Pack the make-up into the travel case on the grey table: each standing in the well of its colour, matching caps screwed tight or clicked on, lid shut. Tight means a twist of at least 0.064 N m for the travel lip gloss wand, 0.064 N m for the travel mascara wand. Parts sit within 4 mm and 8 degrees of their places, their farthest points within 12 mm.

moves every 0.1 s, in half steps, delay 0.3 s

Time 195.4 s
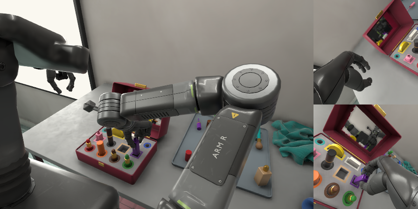C532 R481615370501600499544500590016t516531624i523562625m506562625r490542556l478542551e544547329 L411586411500600500428500430021t515471624i524435625m506435626r490460566l478461560e333574361

R500524498
R500516496
hold
L502496496
hold
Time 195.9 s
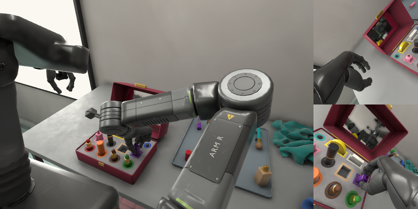C532 R481622370501600499544500590016t516531624i523562625m506562625r490542556l478542551e544550331 L411585411500600500428500430021t515471624i524435625m506435626r490460566l478461560e333574361

hold
R502498498t501506499i500498500m500497499
R502500498t500501500i500499500m500499500
Rt500499500i500501500m500501500
R500496498t500499500i500502500m500502500e498492498
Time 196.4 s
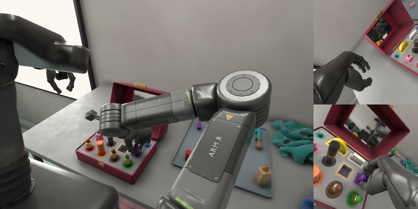C532 R481623370501600499544500590016t516531624i523562625m506562625r490542556l478542551e544551332 L411585411500600500428500430021t515471624i524435625m506435626r490460566l478461560e333574361

R500480498t500498500i500503500m500503500 Le498496498
R502460498t500497500i500503500m500503500
R508438498t500497500m500504500r500499501l500499501
R520430495t500497500i500502500r500499502
R551446487500502500500i500502500r500499506l500499504
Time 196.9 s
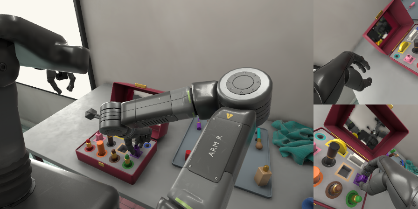C532 R481620370501600499544500590021t516529624i524565625m507565625r490542556l478542551e544549331 L411585411500600499428500430021t515471624i524435625m506435626r490460566l478461560e333574361

R587470479500506500500m500501500l501497505
R609490476500506500500l501498506e586516417
R615500476502506500500t499500500r500500502e582526412
R613504474500508500500r500500502l500501503e575532408
R611504474500508500500r500500502l500500502e569540404
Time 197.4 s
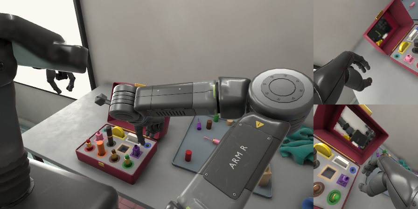C532 R494608368501600499547500588028t516525624i524568625m507568625r490541562l478539555e553546320 L411585411500600500428500430021t515471624i524435625m506435626r490460566l478461560e333573361

R611504476500506500500r500500502e557544403
R613506476500506500500r500500502e549546399
R613506476500508500500
R611504474502508498500
R613504474500508498500
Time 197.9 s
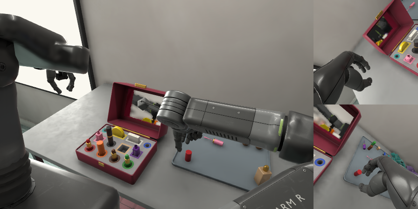C532 R524610362500600500552500586028t515525624i524568625m507568625r490541565l478539559e572554295 L411585411500600500428500430021t515471624i524435625m506435626r490460566l478461560e333573361

R613504476500506500500
R611506476500506500500
R611504476500508498500
R609504476500508498500
R603504479502506500500
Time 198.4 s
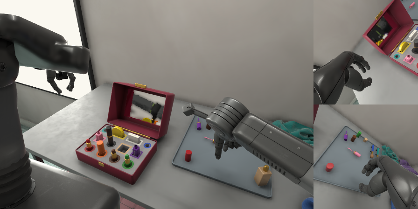C532 R553612356500600500557500582028t515525624i524568625m507568625r490541566l478539560e580569270 L411585410500600500428500430021t515471624i524435625m506435626r490460566l478461560e333573361

R589504481502506500500
R571500484
R551500487500504498500
R536500490
R518498495
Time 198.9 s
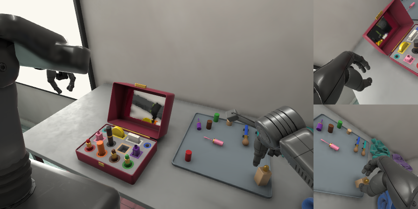C532 R579613351500600500562500579028t515525624i524568625m507568625r490541566l478539560e580578255 L411585410500600500428500430021t515471624i524435625m506435626r490460566l478461560e333573361

hold
hold
hold
hold
hold
